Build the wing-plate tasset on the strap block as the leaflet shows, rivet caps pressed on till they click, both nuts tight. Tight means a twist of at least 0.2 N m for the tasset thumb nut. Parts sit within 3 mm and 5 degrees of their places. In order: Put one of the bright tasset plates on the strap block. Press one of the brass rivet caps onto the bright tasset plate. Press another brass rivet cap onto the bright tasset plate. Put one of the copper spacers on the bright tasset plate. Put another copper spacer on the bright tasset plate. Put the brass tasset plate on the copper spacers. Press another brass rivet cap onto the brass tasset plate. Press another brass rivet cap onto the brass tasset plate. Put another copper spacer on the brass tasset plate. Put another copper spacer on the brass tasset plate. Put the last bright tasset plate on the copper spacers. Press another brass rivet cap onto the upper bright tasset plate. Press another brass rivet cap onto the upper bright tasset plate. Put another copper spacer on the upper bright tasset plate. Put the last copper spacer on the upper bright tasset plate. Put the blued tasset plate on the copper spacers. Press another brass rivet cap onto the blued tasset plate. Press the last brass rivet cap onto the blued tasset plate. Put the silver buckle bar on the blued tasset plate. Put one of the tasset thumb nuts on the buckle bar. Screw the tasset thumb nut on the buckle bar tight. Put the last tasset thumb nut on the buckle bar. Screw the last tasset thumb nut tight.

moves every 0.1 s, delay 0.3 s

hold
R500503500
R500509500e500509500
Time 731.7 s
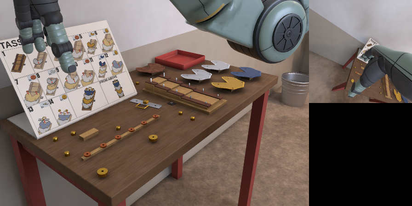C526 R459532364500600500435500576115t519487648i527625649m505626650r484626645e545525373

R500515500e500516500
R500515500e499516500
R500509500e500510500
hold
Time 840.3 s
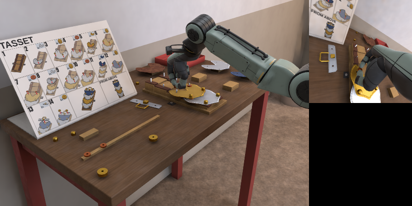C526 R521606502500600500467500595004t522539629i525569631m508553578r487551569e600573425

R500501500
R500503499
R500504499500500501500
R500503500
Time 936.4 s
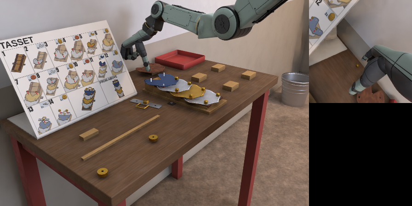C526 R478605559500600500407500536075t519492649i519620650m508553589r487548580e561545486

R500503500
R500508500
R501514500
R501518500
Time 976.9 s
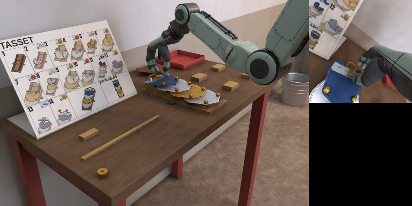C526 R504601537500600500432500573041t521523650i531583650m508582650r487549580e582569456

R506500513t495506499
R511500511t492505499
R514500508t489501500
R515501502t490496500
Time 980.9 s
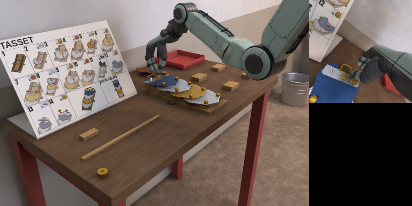C526 R505601544500600500433500574023t529541647i531583650m508582650r487549580e581568460

R495501487t500492501
R490501491t503495501
R488500494t506498501
R486499499t508502501
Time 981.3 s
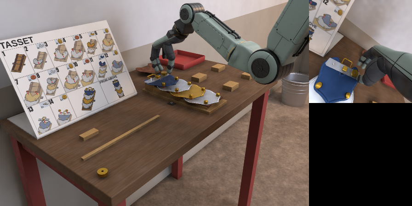C526 R509601539500600500432500573034t510529648i531583650m508582650r487549580e584570456

R487500504t508506500
R492500504t508510500
R497500503t505512499
Rt502512499
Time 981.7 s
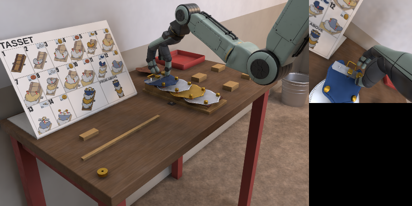C526 R504601537500600500432500573044t515519649i531583650m508582650r487549580e581569457

Rt501511498
Rt499509498
R501499501
R505496495t497504499
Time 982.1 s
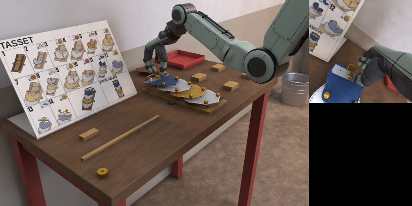C526 R502602537500600500432500573037t522527649i531583650m508582650r487549580e580569457

R512494490t496501500
R523496502t496498500
R529499518t498496501
R513503521t499495501
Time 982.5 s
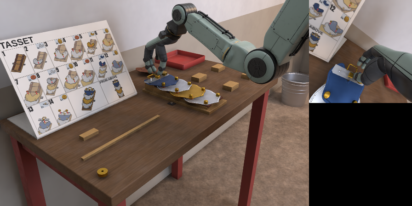C526 R503601537500600500432500573028t523536647i531583650m508582650r487549580e581569456

R494507515
R488504502
R492501490
R492500485t503501500
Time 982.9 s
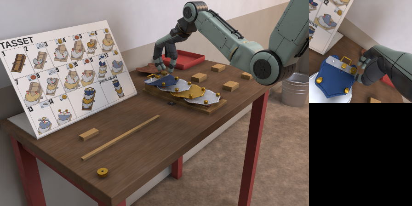C526 R512600541500600500432500573032t519532648i531583650m508582650r487549580e584570457

R488500486t507501501
R484500491t510503501
R483500496t511507500
R492498494t508511499
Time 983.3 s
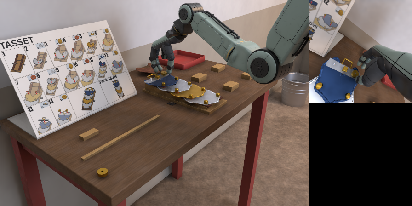C526 R508601540500600500432500573037t512527648i531583650m508582650r487549580e583569457

R506495492t504511498
R522495504t500505499
R530498518t497499500
R514503520t496497500
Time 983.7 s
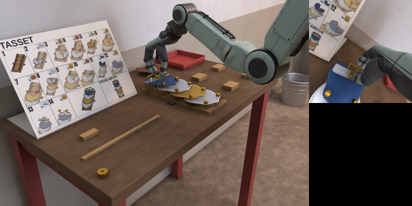C526 R503601536501600500432500573033t523531649i531583650m508582650r487549580e582570455

R494507514t496497500
R488504502t498498500
R491501490
R491500486
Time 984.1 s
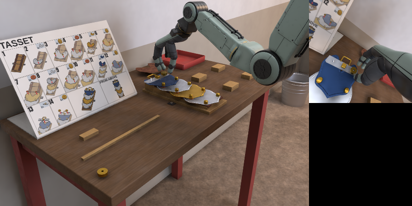C526 R512600541500600500432500573032t521532648i531583650m508582650r487549580e584570457

R488500487t507502501
R484501491t509505501
R484501495t510509500
R492498493t508513499
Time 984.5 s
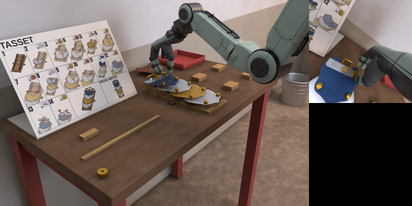C526 R508601539500600500432500573039t512525648i531583650m508582650r487549580e583569456

R506495492t504512498
R523495504t500503499
R530497519t497498500
R513503521t496496500
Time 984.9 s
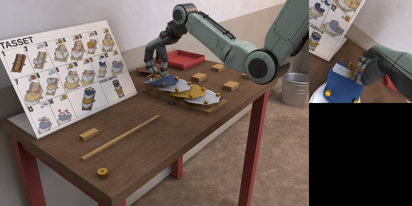C526 R503601536500600500432500573034t522530649i531583650m508582650r487549580e581569456

R493507514t496497500
R488505501t498498500
R492501490
R492500486
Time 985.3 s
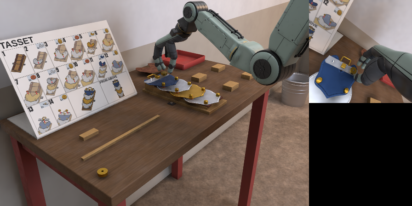C526 R512600541500600500432500573032t521532648i531583650m508582650r487549580e584570457

R488500487t506503501
R484501491t509505501
R483500495t510509500
R492497493t508512499
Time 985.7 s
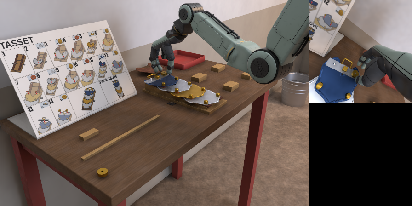C526 R508601539500600500432500573039t513525649i531583650m508582650r487549580e583569456

R506495492t504512498
R522496504t499503499
R529498519t497498500
R514502521t496496500
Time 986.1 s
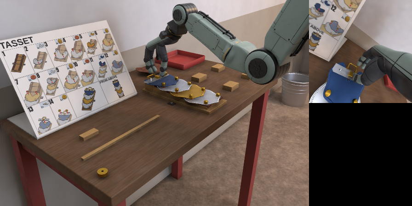C526 R503601536500600500432500573034t522530649i531583650m508582650r487549580e581569456

R494507514t497497500
R488505501
R492501490
R492500486
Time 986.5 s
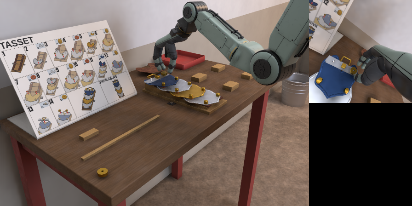C526 R512600541500600500432500573032t521531649i531583650m508582650r487549580e584570457

R488500487t506503501
R484501491t509504501
R483500495t510508500
R492497493t509513499
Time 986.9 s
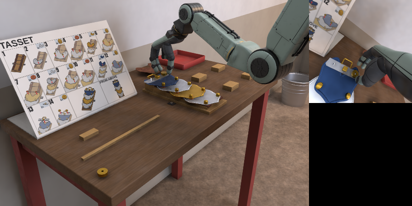C526 R508601540500600500432500573037t513527648i531583650m508582650r487549580e583569457

R505495492t505513498
R522496504t500503499
R529498519t497498500
R514502521t495496500
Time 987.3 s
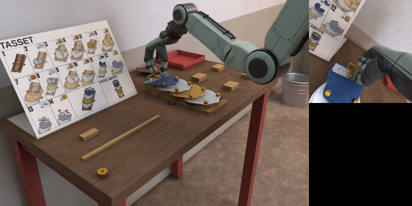C526 R503601536500600500432500573034t522529649i531583650m508582650r487549580e581569456

R494507514
R488505501
R492501490
R492499486
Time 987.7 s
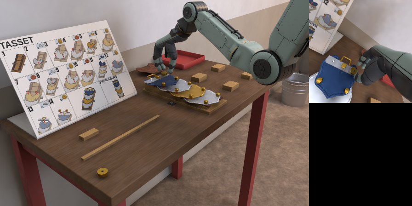C526 R512600541500600500432500573032t521531648i531583650m508582650r487549580e584570457

R488500486t507501501
R484501489t511501502
R483502492t515504501
R492501489500497501500t519508501
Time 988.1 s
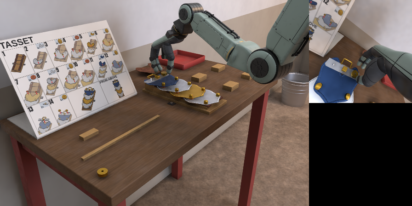C526 R508601540500600500432500573035t510528648i531583650m508582650r487549580e583569456

R505501487500494501500t522513500
R514501494500493501500t513512499
R517499503500493501500t498502499
R511501504499493500500t492498500
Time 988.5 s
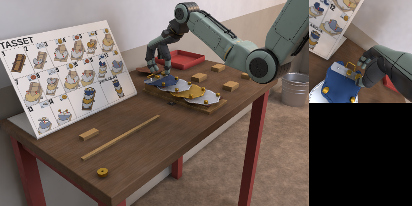C526 R504600536501600500430500571040t517523650i531583650m508582650r487549580e582569456

R503503501499493500500t492496500
R500502501500496500500
R500501500t498499500
hold
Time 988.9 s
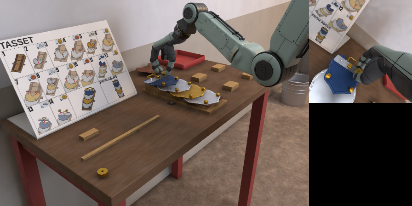C526 R510601535500600500423500563031t524532649i531583650m508582650r487549580e585570455

hold
Rt500502500i500498500m500498500
R499500500t500505500i500494500m500495500
Rm500495500
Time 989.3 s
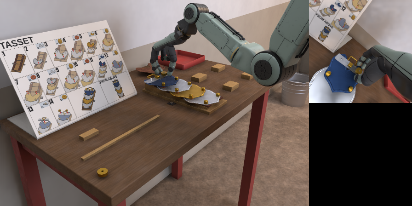C526 R510602536500600500420500560034t520530649i531583650m508582650r487549580e586570455

Rt500504500i500494500m500495500
Rt500504500i500494500m500495500
Rt500501500i500494500m500495500
Rt500499500i500494500m500495500
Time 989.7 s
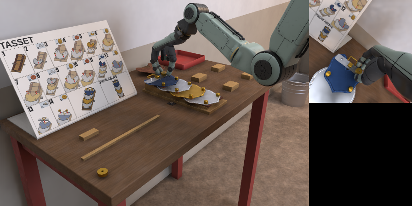C526 R510602536500600500420500561025t520534649i531578650m508578650r487549580e586570455

Rt500502499i500498499m500499499
Rt501515496i499493497m500495497r500500499
R501500499t502527492i498488496m500490495r500500496
Rt503534488i497484494m499486494
